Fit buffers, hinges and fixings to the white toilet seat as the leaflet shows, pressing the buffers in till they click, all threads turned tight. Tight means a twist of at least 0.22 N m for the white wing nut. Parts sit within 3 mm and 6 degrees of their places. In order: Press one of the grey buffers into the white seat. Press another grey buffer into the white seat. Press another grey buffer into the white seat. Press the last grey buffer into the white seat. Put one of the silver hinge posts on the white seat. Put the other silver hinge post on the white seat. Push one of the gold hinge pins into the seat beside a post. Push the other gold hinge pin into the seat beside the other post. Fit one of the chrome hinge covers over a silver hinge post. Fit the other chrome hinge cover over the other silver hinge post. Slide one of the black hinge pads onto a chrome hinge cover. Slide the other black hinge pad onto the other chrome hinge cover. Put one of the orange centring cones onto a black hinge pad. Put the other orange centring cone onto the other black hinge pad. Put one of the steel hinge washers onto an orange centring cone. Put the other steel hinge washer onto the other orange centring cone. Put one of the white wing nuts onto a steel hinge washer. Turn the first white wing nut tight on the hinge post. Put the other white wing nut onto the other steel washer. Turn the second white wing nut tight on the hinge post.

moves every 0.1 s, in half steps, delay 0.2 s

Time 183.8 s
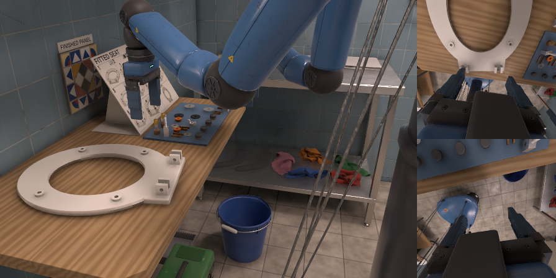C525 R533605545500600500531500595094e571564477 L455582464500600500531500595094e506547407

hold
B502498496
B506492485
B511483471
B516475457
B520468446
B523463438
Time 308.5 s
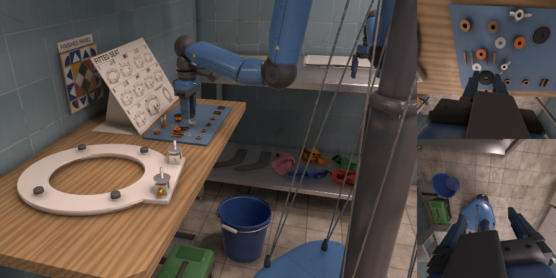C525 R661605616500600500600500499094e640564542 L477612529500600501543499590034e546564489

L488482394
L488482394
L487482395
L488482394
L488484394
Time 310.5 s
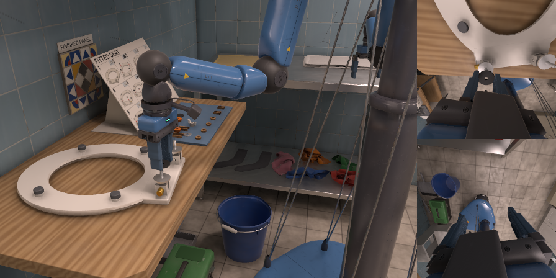C525 R661605617500600500600500499094e640564542 L467606437500600500543500590034e535562476

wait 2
L497504499
L494510500
L496510499
L498508501
L500508500
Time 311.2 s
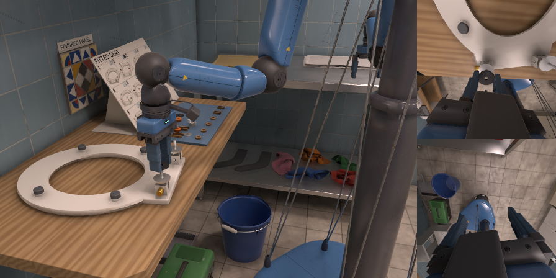C525 R661605617500600500600500499094e640564542 L466608437500600500543500590034e534562476

L500508500
hold
hold
hold
L500514500
L500528500
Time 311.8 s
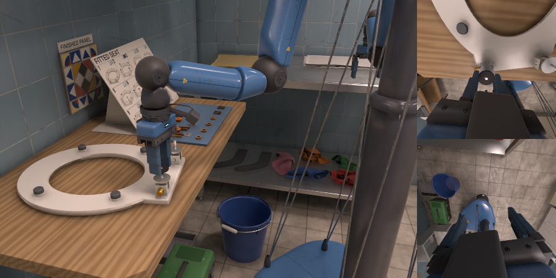C525 R661605617500600500600500499094e640564542 L466609437500600500543500590034e535562476

L500526500
L500518500500500500516
hold
hold
hold
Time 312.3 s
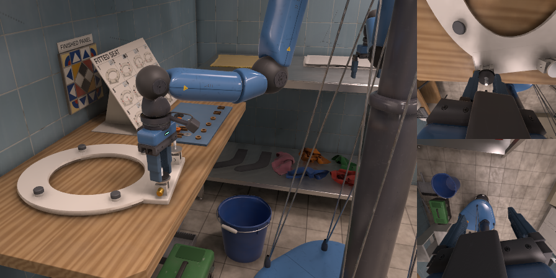C525 R661605616500600500600500499094e640564542 L466615437500600500543500590034e535562476

hold
hold
hold
hold
L501476502
L501452510500500500504
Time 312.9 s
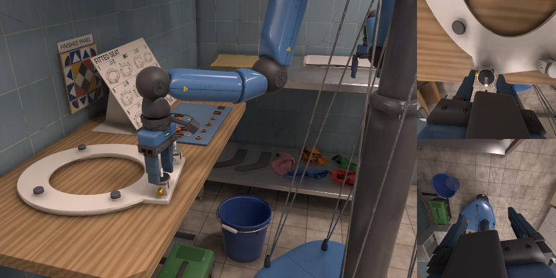C525 R661605616500600500600500499094e640564542 L466614437500600500543500590050e535562476

L501454544
L499470581
L499484600
L500492608
L500498610
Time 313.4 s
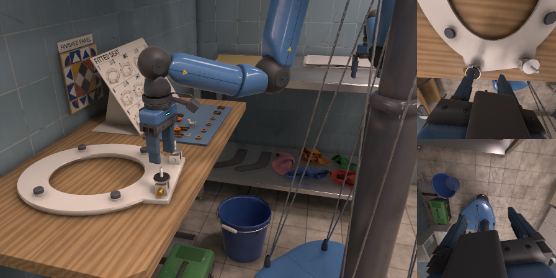C525 R661605616500600500600500499094e640564542 L466605452500600500543500590054e539563480

L498500609
L498502609
L500506608
L498510609
L498514609
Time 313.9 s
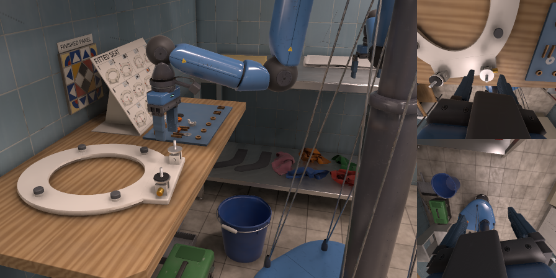C525 R661605616500600500600500499094e640564542 L466605483500600499543500590054e544564485

L498516609
L498520609
L498522609
L497520607
L497520607
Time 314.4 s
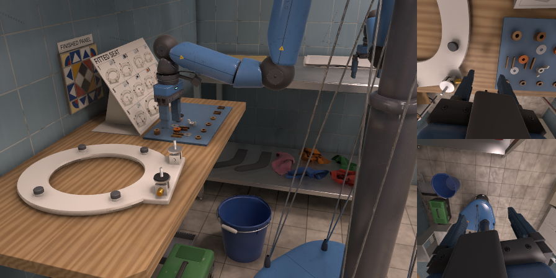C525 R661605617500600500600500499094e640564542 L466611516500600499543501590054e541564489

L498520609
L498520609
L498520609
L498520609
L495520608
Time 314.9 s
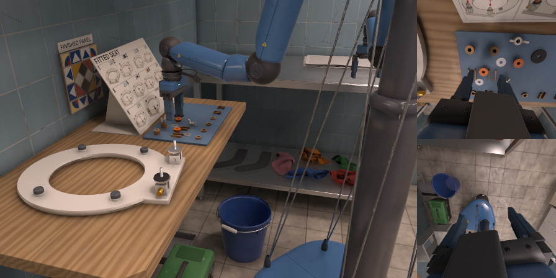C525 R661605617500600500600500499094e640564542 L466616543500600499543501590054e532561499

L496520605
L497518596
L497512571
L498506543
L499504522
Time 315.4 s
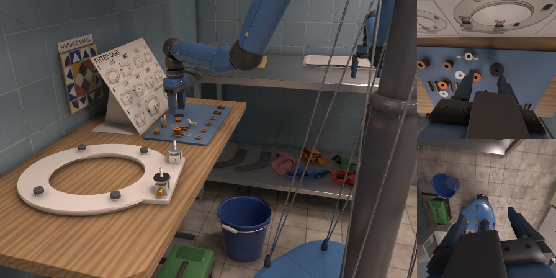C525 R661605617500600500600500499094e640564542 L465621569500600499543501590054e522555514

L500500511
hold
L500500500
hold
L500500500
hold
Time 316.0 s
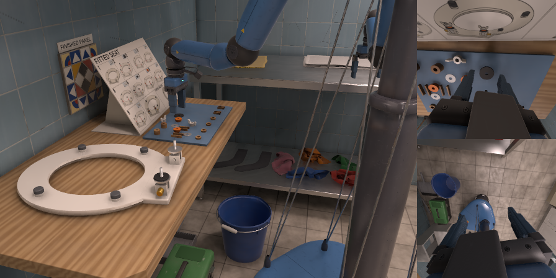C525 R661605617500600500600500499094e640564542 L465621572500600500543500590054e521554516

hold
L502514499
L504528501
L504526501
L500520500
L500510500
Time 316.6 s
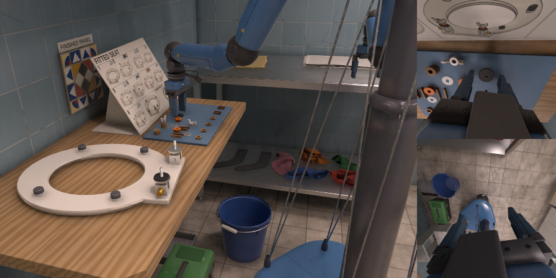C525 R661605617500600500600500499094e640564542 L466626572500600500543500590054e521554516

L500502500
L500500500500500500460
L500500500500500500460
L500498500500500500460
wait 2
L500500500500500500460
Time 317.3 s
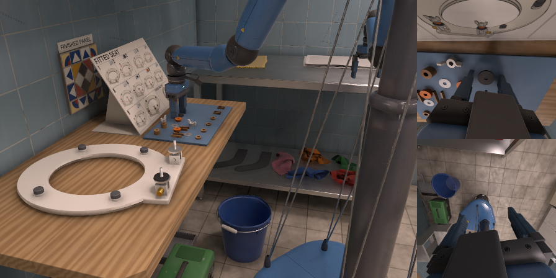C525 R661605617500600500600500499094e640564542 L466627572500600500543500590047e521553516

hold
hold
L499496498
L502478493
L502458480
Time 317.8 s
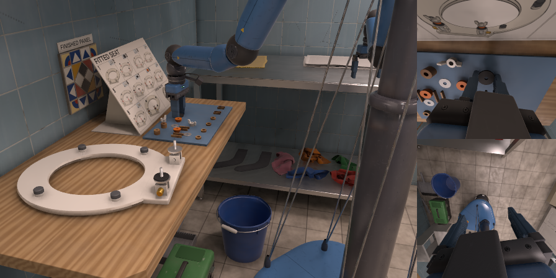C525 R661605617500600500600500499094e640564542 L466627572500600500543500590035e521553516

L503458448
L505468416
L507476398
L507478394
L507478394
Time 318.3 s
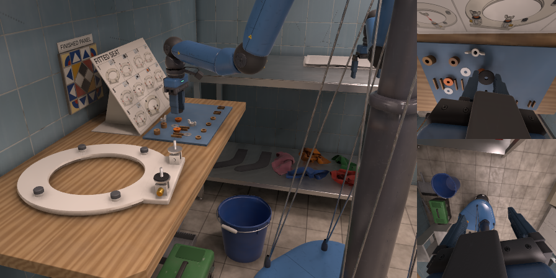C525 R661605617500600500600500499094e640564542 L467617556500600501543500590035e528559504

L506480394
L506480394
L507480394
L507482394
L506482394
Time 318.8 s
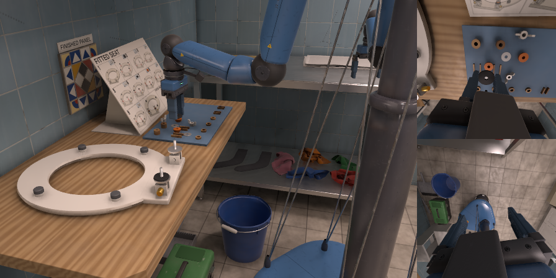C525 R661605617500600500600500499094e640564542 L468611523500600501543499590035e539563491

L506484394
L506484394
L507484392
L507486394
L506492401
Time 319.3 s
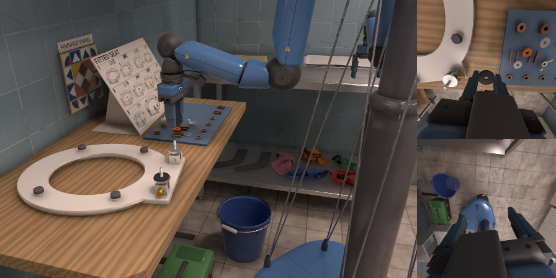C525 R661605617500600500600500499094e640564542 L470606497500600501543499590035e547564486

L505500409
L502504434
L501504461
L500504481
L501502491
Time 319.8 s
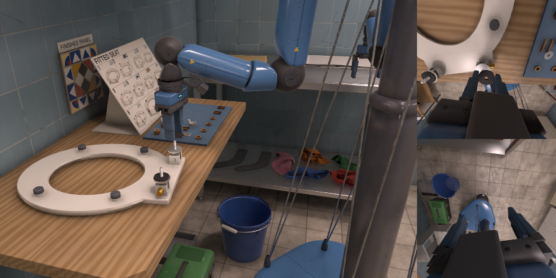C525 R661605616500600500600500499094e640564542 L471606477500600500543500590035e548564485

L501500496
hold
hold
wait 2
L500506500
L500510500
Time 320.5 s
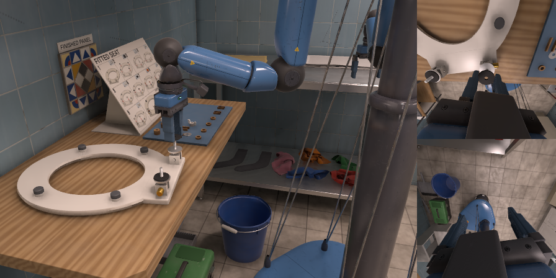C525 R661605616500600500600500499094e640564542 L471606475500600500543500590035e548564485

L500508500
L500508500
L500508500
L500508500
hold
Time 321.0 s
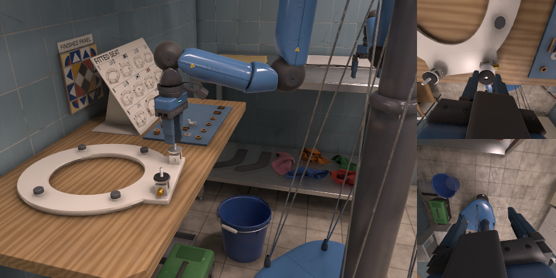C525 R661605617500600500600500499094e640564542 L471609475500600500543500590035e548564485

hold
hold
L500514500
L500528500
L500526500
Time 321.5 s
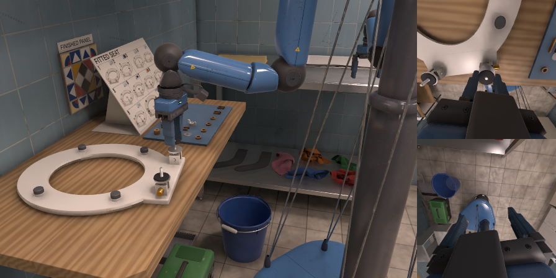C525 R661605617500600500600500499094e640564542 L471610475500600500543500590035e549564485

L500518500500500500515
hold
hold
hold
hold
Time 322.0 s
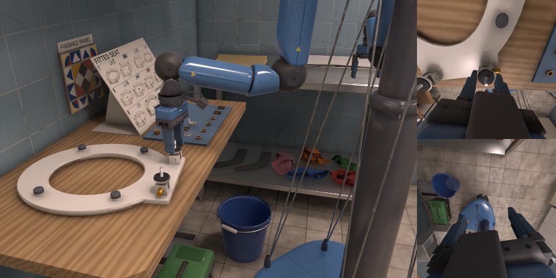C525 R661605617500600500600500499094e640564542 L471615475500600500543500590051e549564485

L500500500
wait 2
L500476500
L499452504501502502492
L498456520501512502500
L497472535500524500500
L496486544499532498500
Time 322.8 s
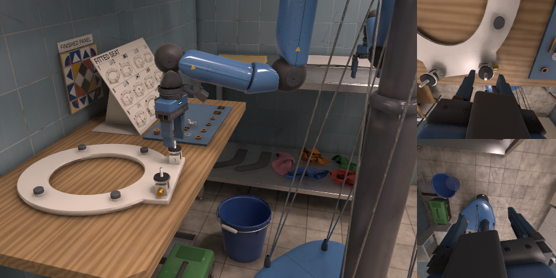C525 R661605616500600500600500499094e640564542 L471607477499600500546500589050e549564485

L496498548500536500500
L496508550500536500500
L497512552500536500500
L497512552502536499500
L496514550502538499500
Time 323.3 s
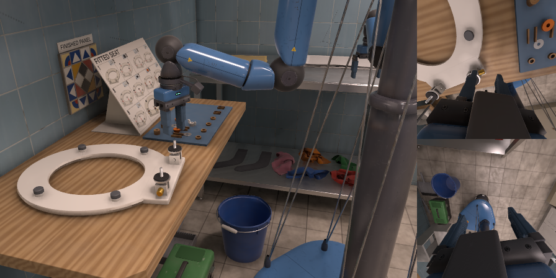C525 R661605617500600500600500499094e640564542 L469607492500600500575500566042e548564486

L496516550500538500500
L496514550500536500500
L494514551502536499500
L495516553502536499500
L497516552500536500500
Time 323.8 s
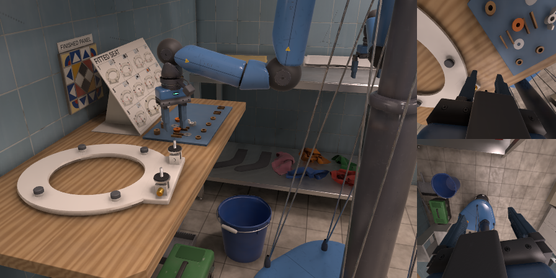C525 R661605617500600500600500499094e640564542 L468611505500600500592500538042e545564487

L496516550501536502500
L496516550501536502500
L496516550500536500500
L496518550502536499500
L496518550502536499500
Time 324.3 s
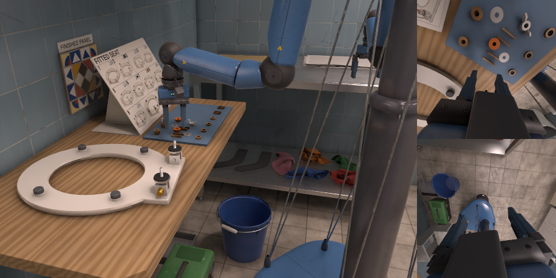C525 R661605617500600500600500499094e640564542 L468617521500600499600500500042e541564490

L496516550500534500500
L497514546500530500500
L499510532500522500500
L498506518502514499500
L499502509503508501500
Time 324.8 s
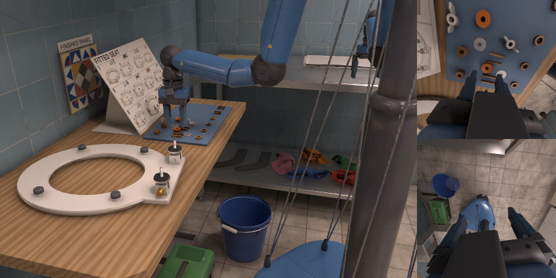C525 R661605617500600500600500499094e640564542 L467621532500600499596500474042e537563494

L499500504501504502500
hold
hold
hold
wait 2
L502512499
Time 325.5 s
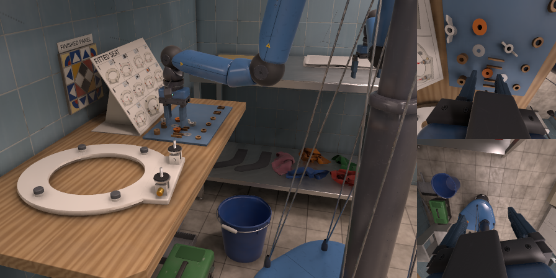C525 R661605617500600500600500499094e640564542 L467621534500600500595500470042e536563494

L504524499
L504524499
L500518500
L500510500
hold
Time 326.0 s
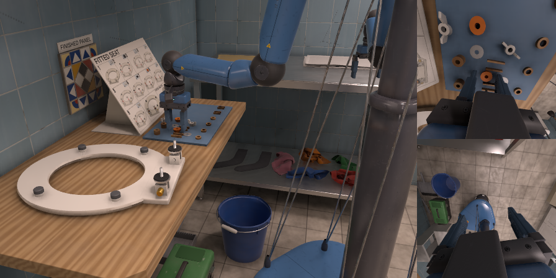C525 R661605617500600500600500499094e640564542 L467626533500600500595500470042e537563494

hold
L500500500500500500460
L500500500500500500460
L500498500500500500460
hold
L500500500500500500472
hold
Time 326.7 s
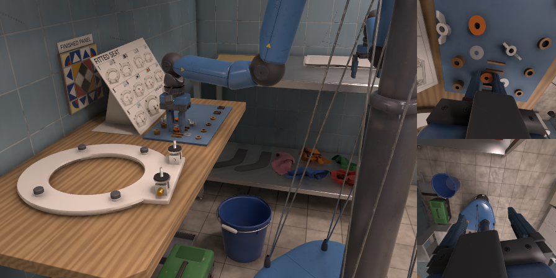C525 R661605617500600500600500499094e640564542 L467626533500600500595500470025e537563494

L501488496
L500466489
L500454468500494500500
L500456432500486500500
L502462408499482498500
